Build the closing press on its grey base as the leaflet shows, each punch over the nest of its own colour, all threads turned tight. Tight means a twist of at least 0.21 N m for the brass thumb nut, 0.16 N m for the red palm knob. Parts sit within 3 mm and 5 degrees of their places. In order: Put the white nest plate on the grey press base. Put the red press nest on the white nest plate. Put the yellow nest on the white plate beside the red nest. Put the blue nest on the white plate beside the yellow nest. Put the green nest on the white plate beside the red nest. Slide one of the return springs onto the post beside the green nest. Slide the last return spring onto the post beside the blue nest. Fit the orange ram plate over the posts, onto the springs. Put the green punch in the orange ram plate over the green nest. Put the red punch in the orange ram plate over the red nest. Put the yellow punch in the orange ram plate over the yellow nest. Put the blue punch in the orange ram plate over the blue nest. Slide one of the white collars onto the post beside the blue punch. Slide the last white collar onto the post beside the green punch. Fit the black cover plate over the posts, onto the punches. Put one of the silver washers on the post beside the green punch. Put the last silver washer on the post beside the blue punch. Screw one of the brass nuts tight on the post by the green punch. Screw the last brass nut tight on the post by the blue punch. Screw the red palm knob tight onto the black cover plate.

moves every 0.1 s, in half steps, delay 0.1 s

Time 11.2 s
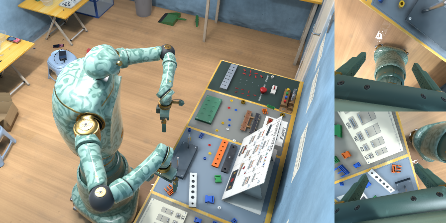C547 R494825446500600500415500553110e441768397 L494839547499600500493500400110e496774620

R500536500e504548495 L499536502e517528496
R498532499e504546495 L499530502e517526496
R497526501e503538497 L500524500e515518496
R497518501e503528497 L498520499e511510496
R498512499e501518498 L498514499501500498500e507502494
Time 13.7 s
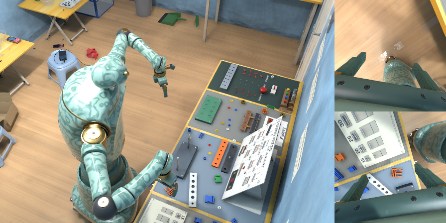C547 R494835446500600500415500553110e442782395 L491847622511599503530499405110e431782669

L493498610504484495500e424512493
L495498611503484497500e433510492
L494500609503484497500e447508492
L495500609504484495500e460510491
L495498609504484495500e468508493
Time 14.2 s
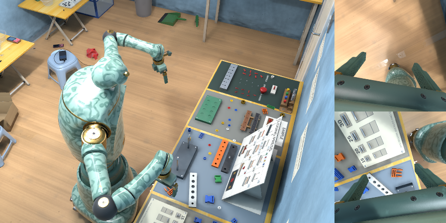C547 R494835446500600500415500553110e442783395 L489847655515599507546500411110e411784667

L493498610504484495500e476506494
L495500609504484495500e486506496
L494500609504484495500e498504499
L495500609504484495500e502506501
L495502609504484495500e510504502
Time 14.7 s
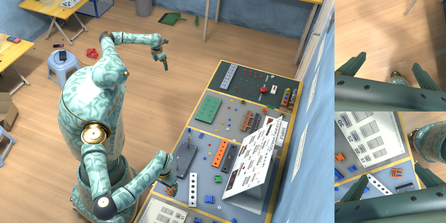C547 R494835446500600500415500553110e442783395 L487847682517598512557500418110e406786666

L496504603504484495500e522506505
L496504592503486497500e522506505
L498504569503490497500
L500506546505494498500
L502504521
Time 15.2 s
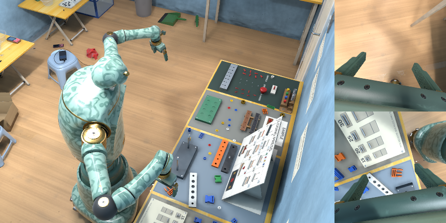C547 R494835446500600500415500553110e442782395 L486848708519597516567499426110e411787667

L503500503
hold
hold
B500499501
B501495508
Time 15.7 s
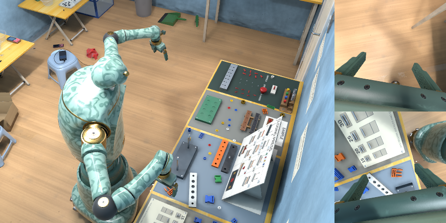C547 R494835446500600500415500553110e442782395 L486849711519597518568500427110e411787667

B502487522
B503477538
B505469551
B506463560
B507459567
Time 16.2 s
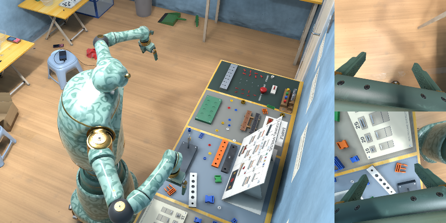C547 R505835447500600500409500542110e457782391 L463849709516597520577500436110e398787659

B508459569
B508460567
B506463561
B505468552
B504476540
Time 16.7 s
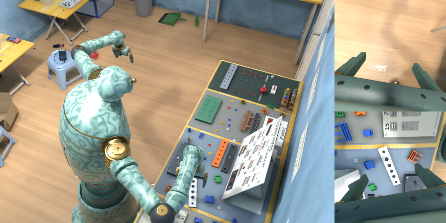C547 R527836454500600500402500518110e494782388 L421849697511597524590500457110e370787632

B502485525
hold
hold
hold
hold
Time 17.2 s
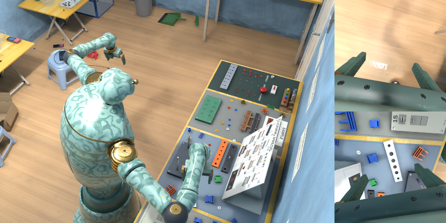C547 R532835457500600500401500512110e506782389 L412849693510597524593500463110e363787622

hold
hold
hold
R499516506500498500500
R498534514500498500460
R497554523500496500460
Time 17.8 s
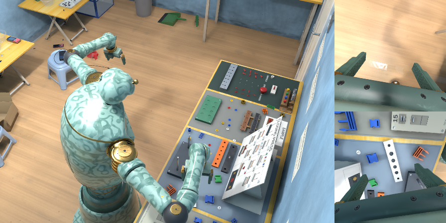C547 R532836457500600500401500512110e507783390 L412849693509597524593500463110e363787622

R497568527500494500460
R496572524500496500474
R496566520503496499500
R498550514
R499530508
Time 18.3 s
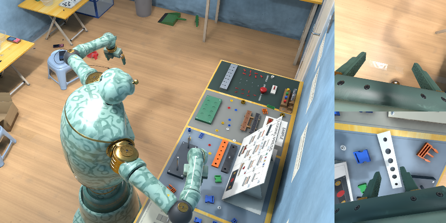C547 R531854464500600500400500508045e511790395 L412849693509597524593500463110e363787622

R499514502500500500500
R498504499
hold
hold
R500516500
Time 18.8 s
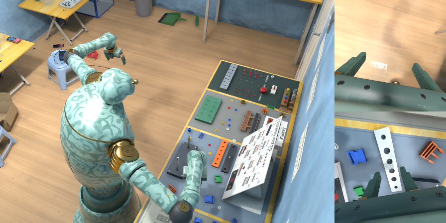C547 R531859465500600500400500507045e511792396 L412849693509597524593500463110e363787622

R497532501
R497540501
R497540501
R499534502
R500524500
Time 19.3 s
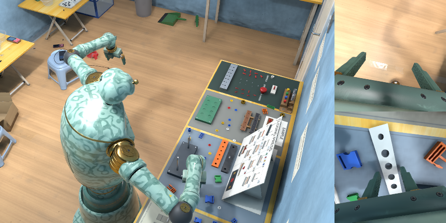C547 R530867465500600500400500507045e512796397 L412849693509597524593500463110e363787622

R501514498
R500504500
hold
R498498499500500500460
R498498499500500500460
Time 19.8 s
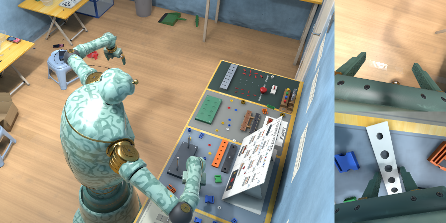C547 R530871465500600500400500507045e512798397 L412849693509597524593500463110e363787622

R500500500500500500460
hold
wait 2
R500478500
R500456500
R496430505500502500500
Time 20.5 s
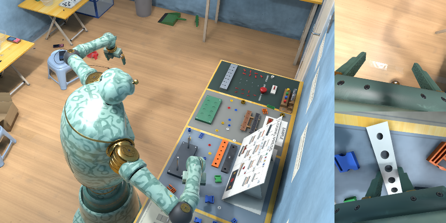C547 R530870465499600500400499507035e512797397 L412849693509597524593500463110e363787622

R493412512
R488404523500504500500
R482406536500508500500
R474414550500510500500
R468424562500514500500
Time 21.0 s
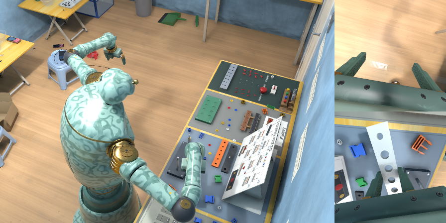C547 R529849469500600500401500510035e515789398 L412849693509597524593500463110e363787622

R463440573500516500500
R459456583499518502500
R457470588499518502500
R453482591502520501500
R456494585503518499500
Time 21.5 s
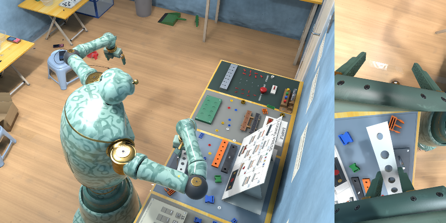C547 R518832490500600499404500526035e527779419 L412849693509597524593500463110e363787622

R462500575503516499500
R471504557502512501500
R481504538502508501500
R490502517502504501500
hold
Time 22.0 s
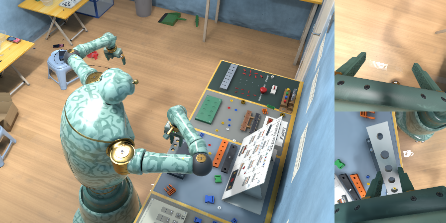C547 R509832508500600499408501539035e532775440 L412849693509597524593500463110e363787622

hold
hold
R520502500
R539506500
R548514499
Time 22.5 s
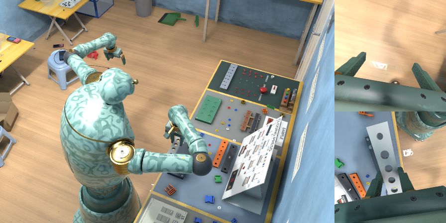C547 R510832509500600500408500540035e532776440 L412849693509597524593500463110e363787622

R546518500
R529518500
R509516500
R500514500
R500512500
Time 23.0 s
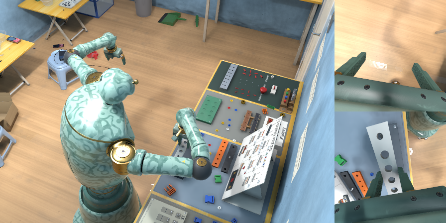C547 R519838509500600500408500540035e532781438 L412849693509597524593500463110e363787622

R500508500
R498502499500502500500
hold
hold
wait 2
R500506500
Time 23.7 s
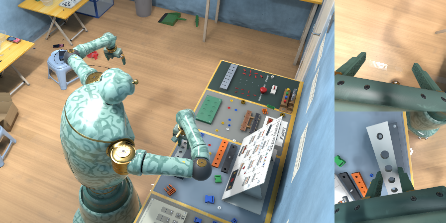C547 R519839509500600500409500540035e532782438 L412849693509597524593500463110e363787622

R500516500
R498520499
R498520499
R500532500
R501546498
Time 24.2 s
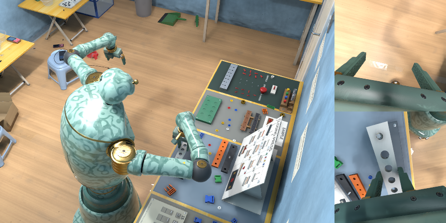C547 R519844509500600500408500540035e532785438 L412849693509597524593500463110e363787622

R501558498
R501562498
R501560498
R501556498
R501542498
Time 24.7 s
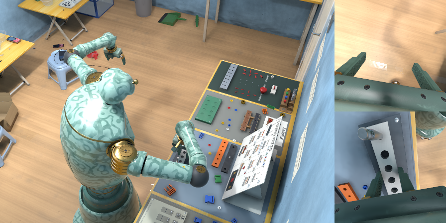C547 R519861509500600500408500540036e530795438 L412849693509597524593500463110e363787622

R501526498e494526499
R501512498e496516498
hold
hold
R500498500500500500500
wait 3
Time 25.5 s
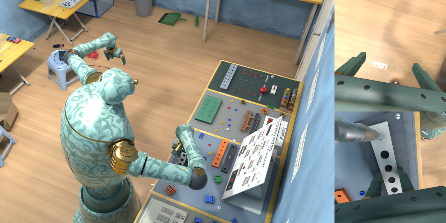C547 R519866509499600500408499540035e529801438 L412849693509597524593500463110e363787622

R501500498500500500510
R501500498500500500507
hold
hold
R498490499
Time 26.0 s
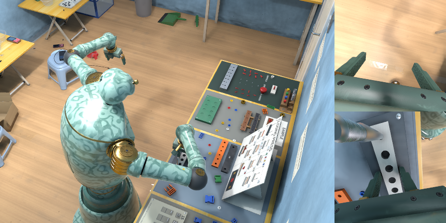C547 R519866509499600500408500540042e529801438 L412849693509597524593500463110e363787622

R501472498501500498500
R509456484501502498500
R527450459500508500500
R542450435500514500500
R553462420500516500500
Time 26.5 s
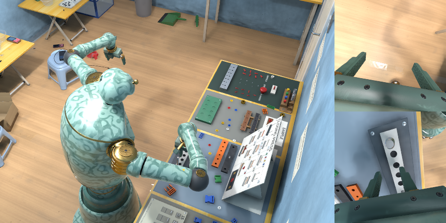C547 R523856503500600500410500544042e530795433 L412849693509597524593500463110e363787622

R557474411499518502500
R558482412499518502500
R559488410498518499500
R559492410498518499500
R559494410500520500483
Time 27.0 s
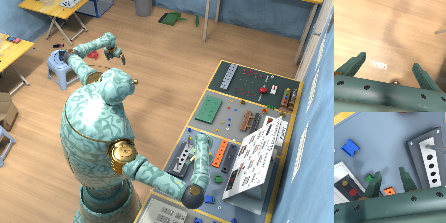C547 R538851482500600500418500557042e523789411 L412849693509597524593500463110e363787622

R559498410500520500500
R560500408498518499500
R560500408498518499500
R559502410498518499500
R560504408498520499500
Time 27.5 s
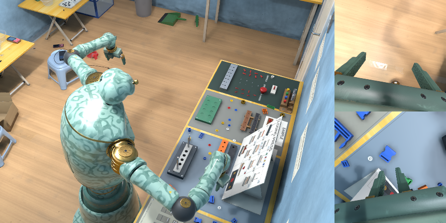C547 R556850454500600500431500572025e514787397 L412849693509597524593500463110e363787622

R560508408500520500500
R559510410500518500500
R558512412499518497500
R558514412499518497500
R558518414498518499500
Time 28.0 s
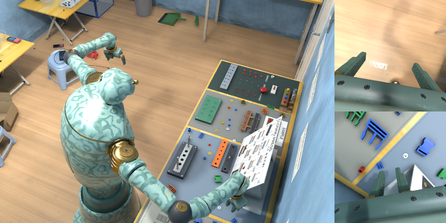C547 R571852432499600500443499582025e511787394 L412849693509597524593500463110e363787622

R555524419500516500500
R546528435501514498500
R530528456499510497500
R516522479
R507512494498502499500
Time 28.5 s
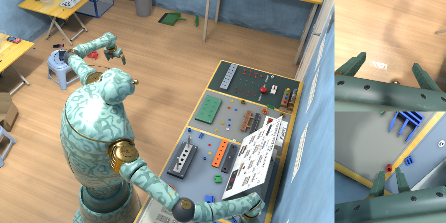C547 R584860412500600501456499590025e514791398 L412849693509597524593500463110e363787622

hold
hold
hold
hold
R502514501
R502530501
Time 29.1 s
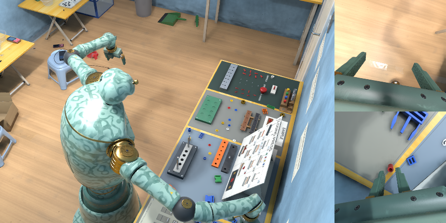C547 R585861412500600500456500590025e515792400 L412849693509597524593500463110e363787622

R502534501
R500528500
R498514499
R498504499
hold
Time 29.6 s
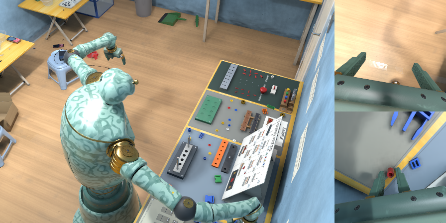C547 R585868412500600500456500590025e516795402 L412849693509597524593500463110e363787622

hold
R500498500500500500474
hold
hold
R500500500
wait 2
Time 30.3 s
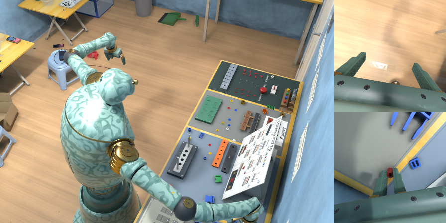C547 R585868412500600500456500590014e516795402 L412849693509597524593500463110e363787622

R497478501
R496456505
R486438522
R473432543e485464474
R461442559
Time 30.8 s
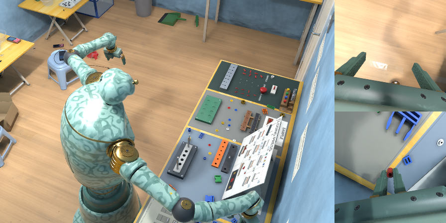C547 R583858415500600500456500590014e514791399 L412849693509597524593500463110e363787622

R453456573
R446468583
R445476585
R444484587
R443490589500498500500
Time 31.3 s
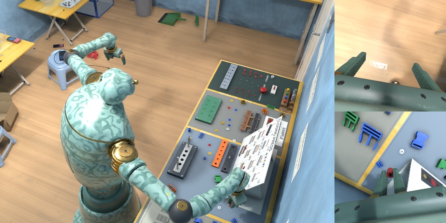C547 R570848436500600500456500590014e511786394 L412849693509597524593500463110e363787622

R443496589
R443498589
R443500589
R443502589
R444504587
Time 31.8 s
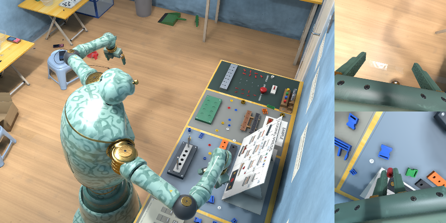C547 R556847458501600499455501590014e515786399 L412849693509597524593500463110e363787622

R444506587502500501500
R444508587e532500551
R444510587
R447512586
R446512588
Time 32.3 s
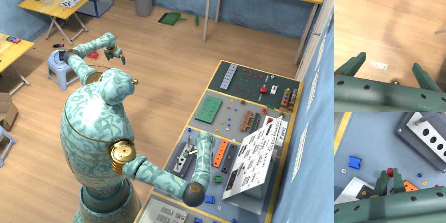C547 R539849484500600499455501590014e524787412 L412849693509597524593500463110e363787622

R447514586
R446516583
R448518578
R454520569
R469518550
